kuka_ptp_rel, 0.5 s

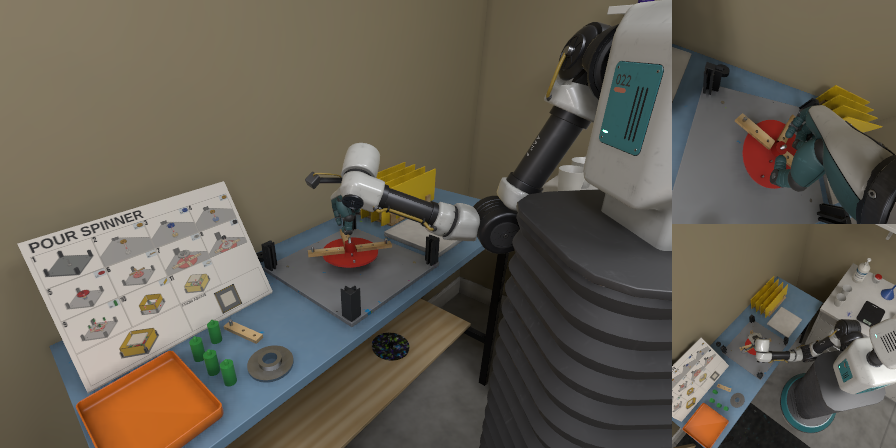R joints 17 3 97 -32 -99 64, 460 -343 135, 1 2 -100, 30 -96 -2, 18, tips 17 24 106, 17 70 108, 6 44 74, -10 40 66, -21 39 59. Torso joints 442. Base. Camera 440 526 573, 4 -90 -44, -100 -2 -5

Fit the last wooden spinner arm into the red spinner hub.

PTP_REL {A1 0.46, A2 -0.80, A3 -0.78, A4 -1.44, A5 -0.38, A6 1.34}
GRIP(18.5)
